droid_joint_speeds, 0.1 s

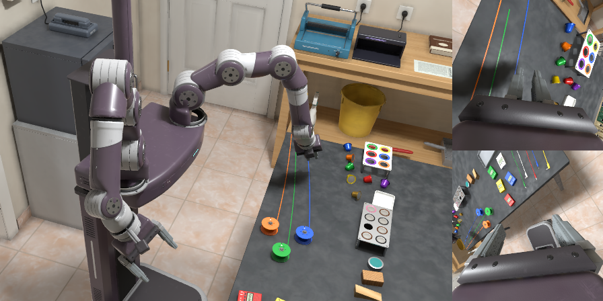R joints 64 8 17 121 44 47 101, 290 -398 1106, 43 27 -86, -24 -88 -40, 94. L joints 24 53 13 97 -104 27 13, 451 473 905, 14 55 -83, 86 35 37, 20. Torso joints 792. Base. Camera 722 -1111 2082, -29 74 -60, 90 42 8

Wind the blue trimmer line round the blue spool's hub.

[0.01, 0.00, 0.00, 0.00, 0.00, 0.01, 0.00, 0.00, -0.02, 0.02, 0.04, -0.02, -0.12, 0.06, -0.03, 0.78, -0.001, 0.000, 0.000, 0.00]
